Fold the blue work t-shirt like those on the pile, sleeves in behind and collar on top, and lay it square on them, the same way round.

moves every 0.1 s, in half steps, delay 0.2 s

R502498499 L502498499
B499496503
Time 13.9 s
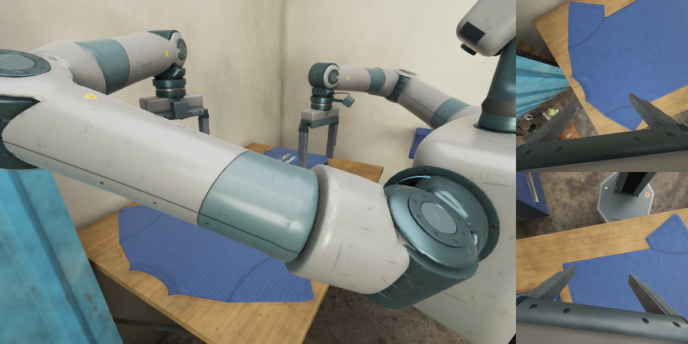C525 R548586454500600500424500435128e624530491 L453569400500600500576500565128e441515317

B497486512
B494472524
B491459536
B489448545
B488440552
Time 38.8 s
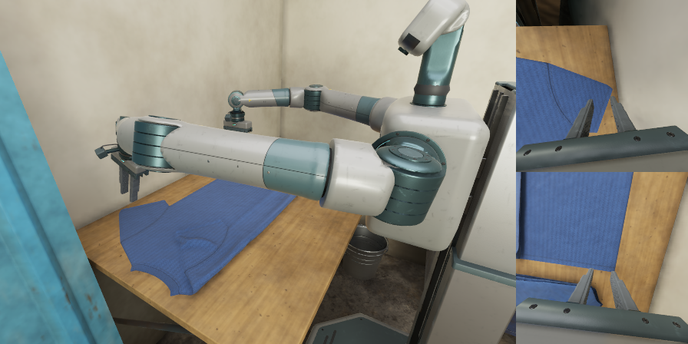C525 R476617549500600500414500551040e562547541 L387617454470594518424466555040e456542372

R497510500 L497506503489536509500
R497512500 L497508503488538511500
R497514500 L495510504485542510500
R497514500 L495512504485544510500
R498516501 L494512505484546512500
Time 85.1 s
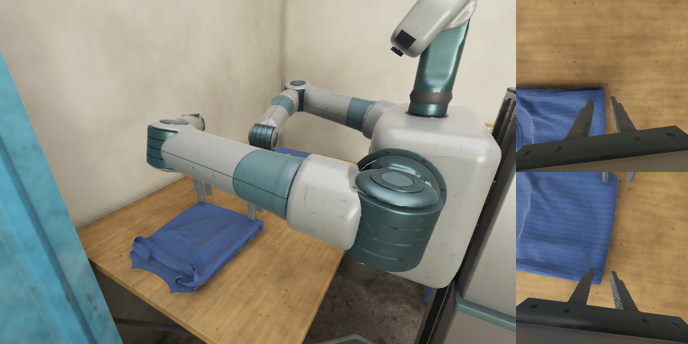C525 R498625437491599505552501586040e539540508 L452625465509599495539501592040e456547384

hold
hold
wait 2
R502502496 L502500496500502500500
R502504493 L502504496500504500500
R501510492 L503508495500508500500
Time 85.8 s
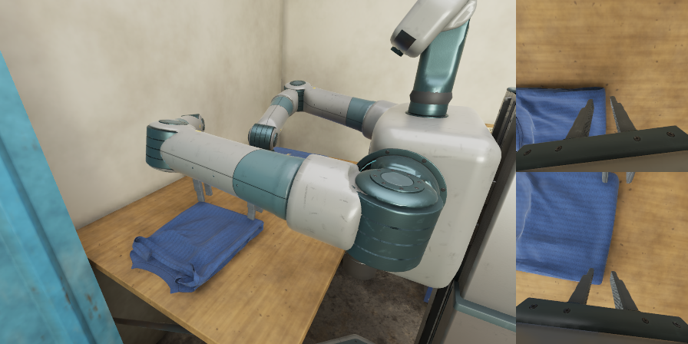C525 R498625437491599505552501586040e538540508 L451625465509599495539501592040e456547384

R502514490 L503512495500510500500
R502518490 L505516493500512500500
R503522492 L503520492502512499500
R502524493 L503524495502512499500
R503524495 L503524495503512500500
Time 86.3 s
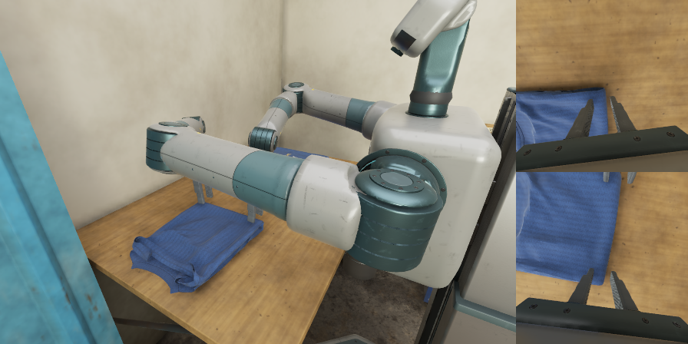C525 R498628435491599505552501586040e537542507 L452628464509599494545501589040e456549384

R502524496 L502524496503512500500
R502520496 L503522495
R502514496 L502514496500506500500
R500508497
hold
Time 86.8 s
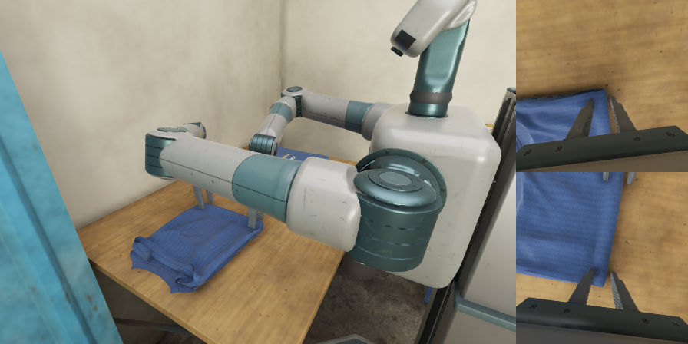C525 R498632435491599505552500586040e536546507 L452633463509599495551500586040e455552383

hold
hold
hold
hold
L502498499
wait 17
R502500499 L502502499
R502504499 L502504499
hold
R502502499
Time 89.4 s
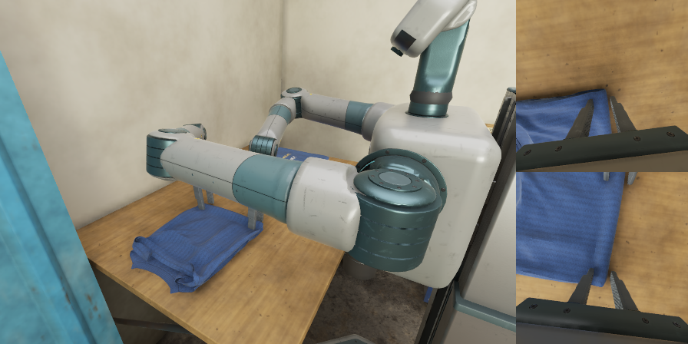C525 R498633435491599505552501586040e536546507 L452633463509599494551501586040e456552384

hold
L502500496
hold
R502500499502500499496 L502502496500500500496
R500502497
R499502496502500499495 L499500496500500500494
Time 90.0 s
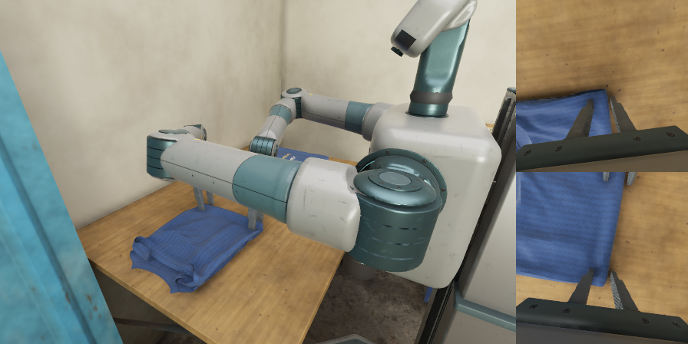C525 R498633435491599505552501586036e536547507 L452634463509599494551501586037e455552384

R498500494 L499500496
R499500493500500500495 L499500493502500499495
R499500493 L499502493
R498502491501500502495 L498500491500500500495
L498500491500500500500
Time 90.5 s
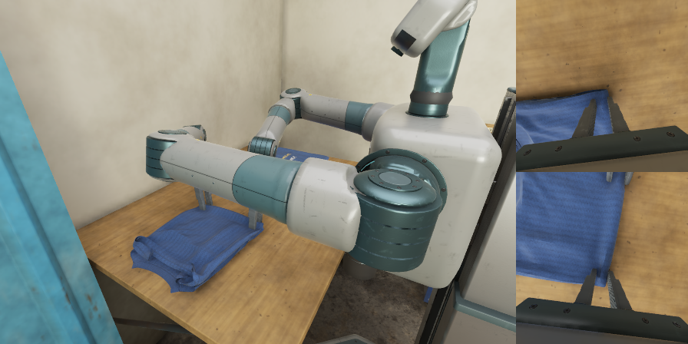C525 R498634434491599505552500586026e535547506 L452634463509599494551500586026e455552383

R498502491500500500495 L498500491500500500495
R499500493500500500500 L498502491
R498500491500500500495 L498502491500500500494
R498502491 L498502491
R496502493500500500495 L498502491500500500495
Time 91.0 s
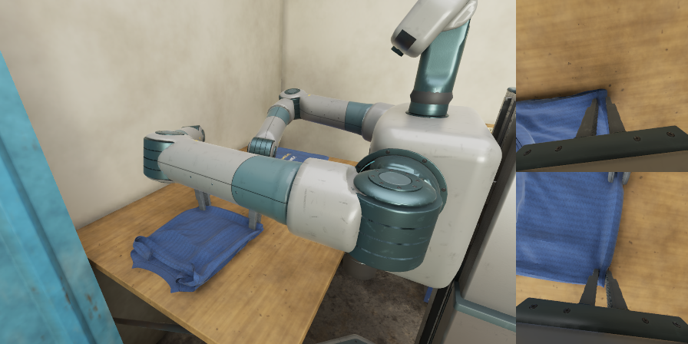C525 R497634433491599506552500586014e534547505 L451634462509599494551500586014e454552382

R496502493 L498502491
R496500493500500500496 L496502493500500500497
R498502491 L495502491
R498502491500500500495 L496502490
R498502491500500500495 L496502490
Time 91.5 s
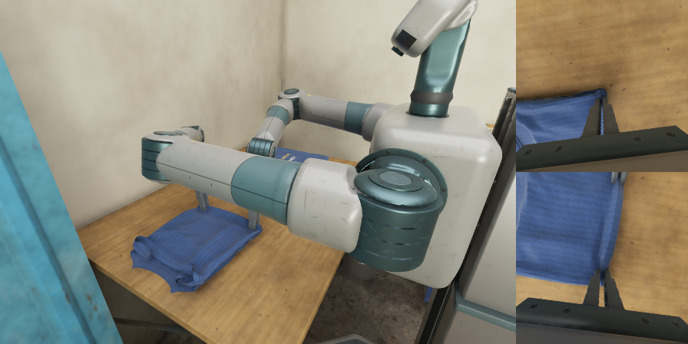C525 R496634432491599506552500586009e533547504 L451634461509599494551500586006e454552381

R498502491 L496502490
R498500491
hold
R500502494
hold
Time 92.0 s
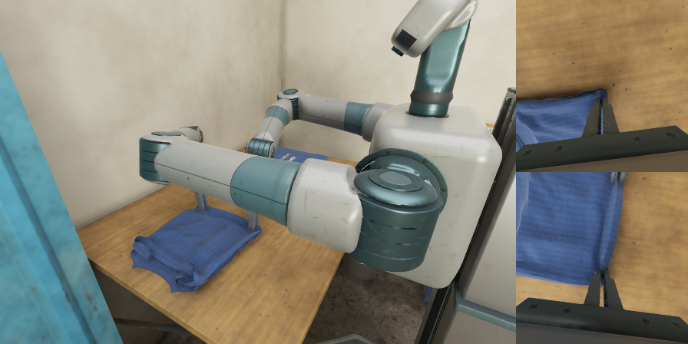C525 R496634431491599506552500586008e532547503 L450634460509599495551500586005e453552380

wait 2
R500500497 L499500496
R499490496e500496500 L499490496e501494504
R499476496e498478501 L499474496e501478504
R500456497e501458502 L500454497e504460505
R502436496e501444502 L503434497e503446503
R503430497e503438503 L503430497e504440505
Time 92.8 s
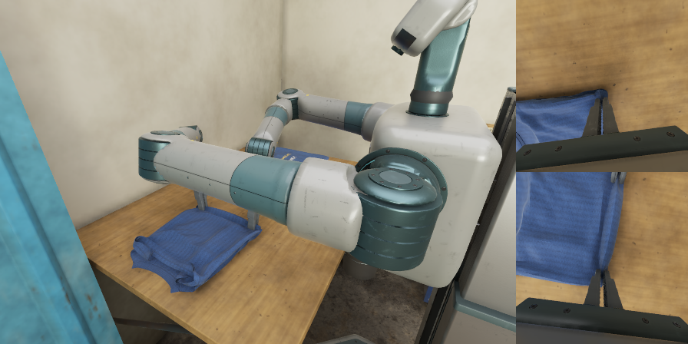C525 R495632431491599506552500586007e532544503 L450632460509599494551500586005e453549380

R502426499e503436503 L503426497e504438505
R502432499e501436502 L502432499e502438506
R500434497e501438502 L502432499e502438506
R500442497e500444500 L502440499e502446506
R500446497e500450500 L502446499e502452506
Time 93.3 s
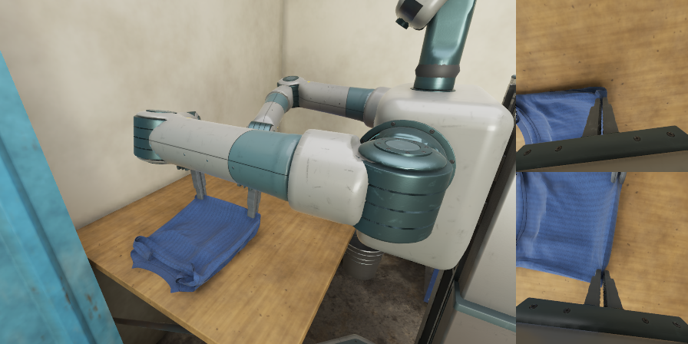C525 R496619431491599506552500586007e532532503 L450619459509599494551500586004e453537379

R502450499e501454502 L502452499e502458506
R502460499e498460501 L502462499e502462506
Le504478505
hold
hold
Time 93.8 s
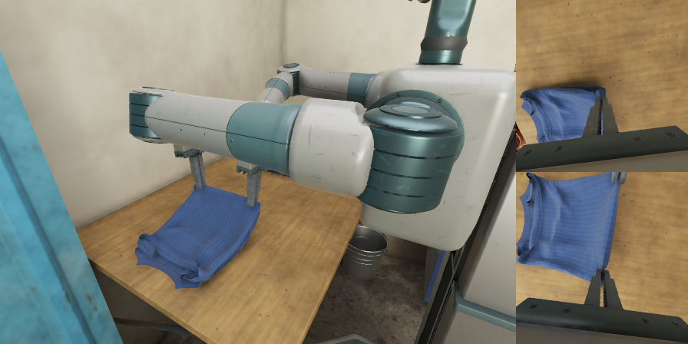C525 R496610431491599506552500586007e532523503 L450610460509599494551500586004e453528380

hold
hold
hold
hold
R502490499 L502488496500500500497
R500480497 L502480496
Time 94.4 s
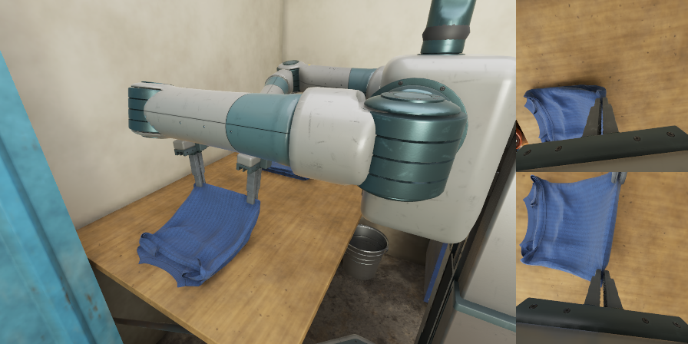C525 R495609431491599506552500586007e532522503 L450609460509599494551500586004e453527380

R500472494 L500470494
R500466494 L500464494
R499464493 L498462494
R500462494 L498462494
R500464494 L498464494
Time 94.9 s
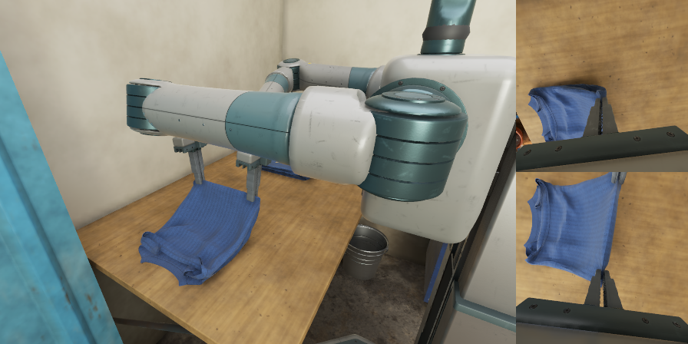C525 R495605431491599506552500586007e532520503 L450605459509599494551500586003e452525379

R499466496 L500468494
L502476496
R500484497 L502484496
hold
hold
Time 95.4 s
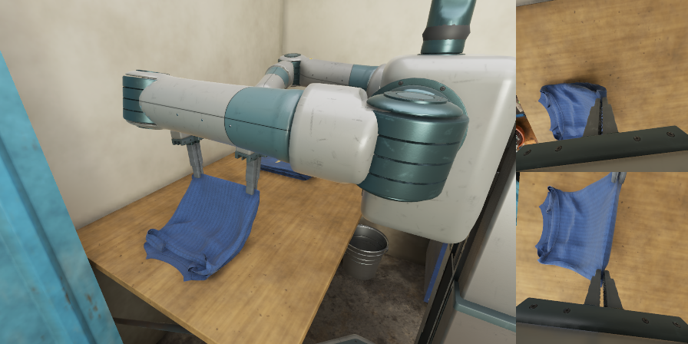C525 R495600430491599506552500586007e532516503 L449600458509599494551500586003e452522378

hold
L502498499
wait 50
R500486497 L502484496
R500472497 L500470494
R499458496502500499500 L498456494503500500500
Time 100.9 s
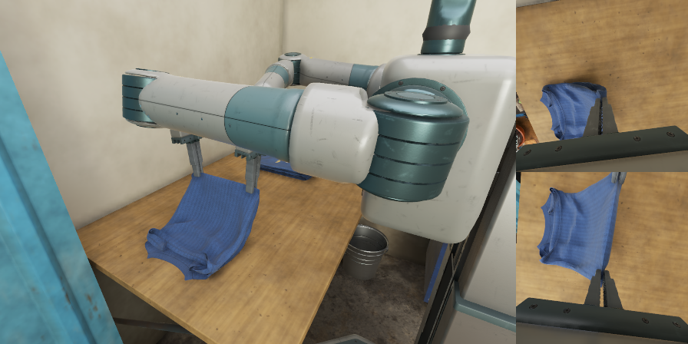C525 R495599430491599506552500586007e532516503 L449599458509599494551500586003e452522378

R499450496 L499450493
R499446496503498497500e499460490 L498446494504498499500
R499444496 L498444494
R499442498504496499500 L498442494503498497500
R500440500506496498500 L496440495503498497500
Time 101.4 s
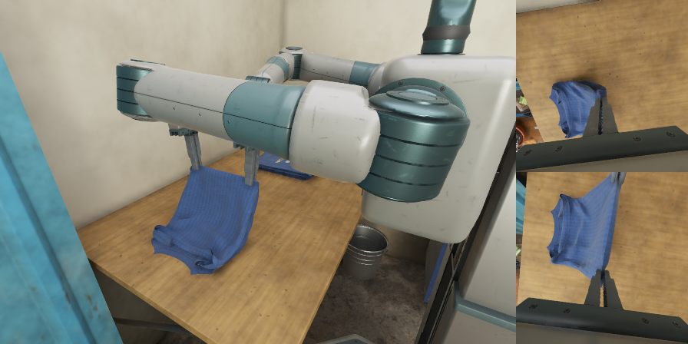C525 R494591429492599507551499586007e532509502 L449591458509599496551499586003e451517375

R498438501506496498500 L496436495505496496500
R500436503507496496500 L496436495505496496500
R500436503507496496500 L495436494507494496500
R498434504507494496500 L495434497507494496500
R501434507507494496500 L493432495507494496500
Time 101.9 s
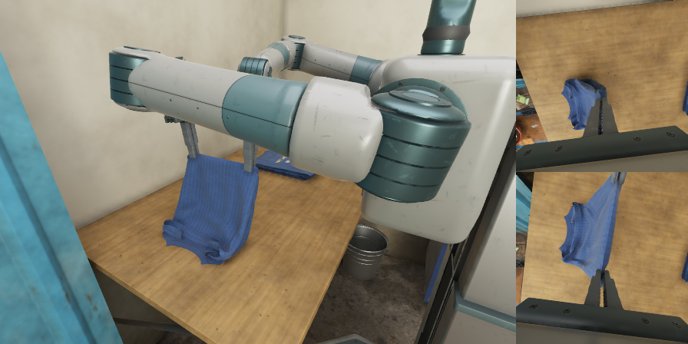C525 R494579430493599510549495587007e533501499 L447579457512599499549495587003e451512373

R499432511509492495500 L492432497509492495500
R499430520510488494500 L487428498510488494500
R495428528512482492500 L483426499513482494500
R495426539515476492500 L476426500515476492500e495472476
R492424552517472493500 L472424501516472494500
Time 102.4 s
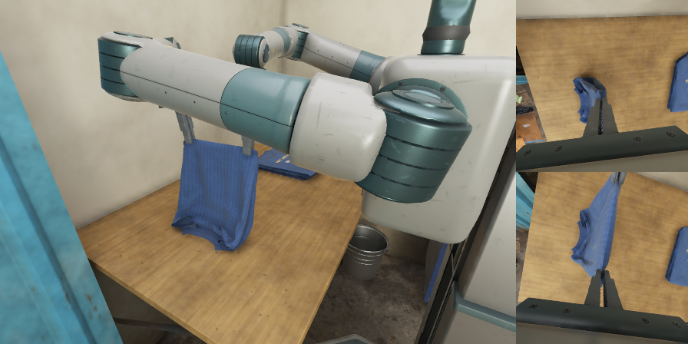C525 R493566433496599515543488589007e534493497 L445567457515599506543488590003e450506369

R490426562519468494500 L469424504517468493500
R487426570519464494500e531462508 L467426505519464494500
R484430575520462496500e536458508 L466430506522460494500
R480432581522460494500e545442506 L464432508523460496500
R479438582523460496500e543450507 L464438508523460496500
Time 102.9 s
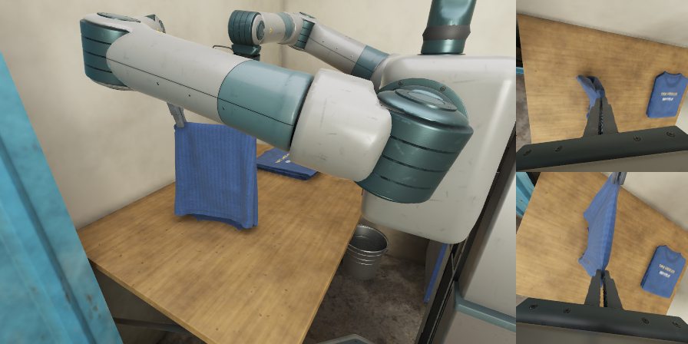C525 R491553444496597525523476594007e539485498 L439553458516597520523476595003e448501362

R476442582521460497500e543458510 L467440508521460497500
R473446585521460500500e547460512 L467446511520460498500
R470450590521460500500e550464515 L469448514521460500500
R465452594520458501500e550474520 L470452518520460501500
R464454598521458503500 L472454519520458501500
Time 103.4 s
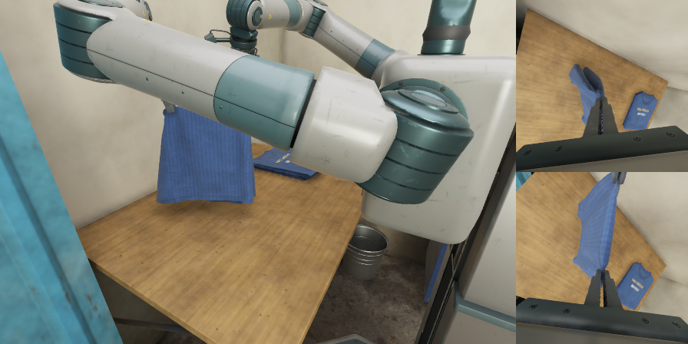C525 R485542460489593536497463593007e548476500 L432542460510592537497463593003e446497354

R459456599520458504500 L472456522521458503500
R456458602520458504500 L471458525520458504500
R453462605518458505500 L473462527520458504500
R451466604519458507500 L475466530518458505500
R449472603518458508500 L477470528517458507500
